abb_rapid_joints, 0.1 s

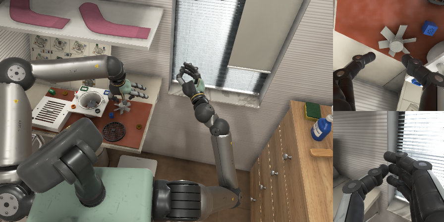R joints 19 37 9 130 -37 -32 149, 635 -261 230, 95 30 10, 30 -95 8, 0, tips 0 -8 145, 23 2 146, 0 6 147, -23 2 146. L joints 134 6 -122 92 -60 29 101, 581 11 88, 24 -1 -97, -26 96 -8, 41, tips 0 30 145, 23 -103 129, 0 -29 147, -23 -102 129. Torso joints 565. Base. Camera -184 -181 944, 63 -1 -77, 2 -100 2
T_ROB_R: MoveAbsJ [18.7,36.9,9.3,129.5,-37.3,-32.2,148.8], vmax, fine, tool0;
T_ROB_R: g_MoveTo 0.0;
T_ROB_R: Set_thumb [0.0,-8.0,144.6];
T_ROB_R: Set_index [23.0,2.2,145.7];
T_ROB_R: Set_middle [0.0,6.4,147.4];
T_ROB_R: Set_ring [-23.0,2.2,145.7];
T_ROB_L: MoveAbsJ [134.0,6.2,-122.2,92.3,-59.5,28.7,101.5], vmax, fine, tool0;
T_ROB_L: g_MoveTo 41.4;
T_ROB_L: Set_thumb [0.0,30.2,145.1];
T_ROB_L: Set_index [23.0,-102.7,129.0];
T_ROB_L: Set_middle [0.0,-29.0,147.1];
T_ROB_L: Set_ring [-23.0,-102.0,129.3];
Set_torso [565.0];
Set_base [0.0,0.0,0.0];

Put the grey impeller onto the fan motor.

T_ROB_R: Set_thumb [0.0,-5.2,143.6];
T_ROB_R: Set_index [23.0,1.9,145.6];
T_ROB_R: Set_middle [0.0,3.3,146.2];
T_ROB_R: Set_ring [-23.0,1.9,145.6];
T_ROB_L: MoveAbsJ [134.7,6.2,-123.3,91.8,-60.5,29.0,99.6], vmax, fine, tool0;
T_ROB_L: g_MoveTo 41.6;
T_ROB_L: Set_thumb [0.0,30.3,145.1];
T_ROB_L: Set_index [23.0,-103.0,129.5];
T_ROB_L: Set_middle [0.0,-29.1,147.1];
T_ROB_L: Set_ring [-23.0,-102.0,129.1];
Set_base [0.1,0.0,0.0];
